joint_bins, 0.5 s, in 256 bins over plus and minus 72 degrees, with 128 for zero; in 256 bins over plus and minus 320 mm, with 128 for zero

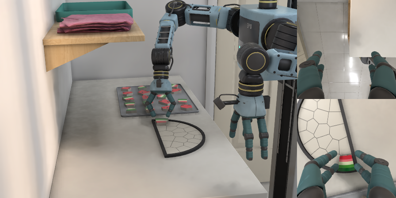R joints 98 38 -120 112 -91 45 -95, 426 -59 50, 7 33 -94, 97 -23 -1, 40, tips 19 -29 130, 19 27 130, -19 27 130, -19 -27 130. L joints 107 117 -100 124 -93 99 -82, 282 480 162, 0 0 -100, 0 -100 0, 112, tips 19 66 131, 19 -66 131, -19 -66 131, -19 66 131. Torso joints 632. Base. Camera 637 1388 602, -11 -94 -32, -99 12 -2

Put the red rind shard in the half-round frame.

137 153 119 141 96 137 213 110 128 127 128 128 130 128 128 129 128 128 127 128 128 128 128 128 128 128 128 255 128 128 128 128 128 128 128 128 128 128 128 128 128 128 128 128
